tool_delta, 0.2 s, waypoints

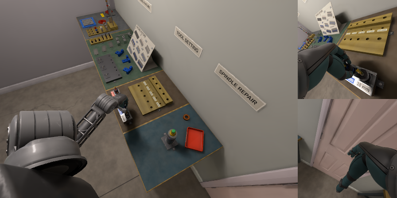R 345 298 -346, 0 100 0, 89 0 45, 96, tips 15 -12 123, 21 106 124, 4 106 125, -13 107 122. L -152 715 422, 0 100 -1, -24 -1 -97, 22, tips 15 -28 124, 24 -65 126, 6 -65 125, -10 -40 66. Base. Head 63 56. Camera 783, 0 83 56, 100 0 0

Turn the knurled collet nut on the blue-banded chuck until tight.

R501500501500500500500 L499500499501499480497t500500500i500504500m500502500r500500500 B500500500
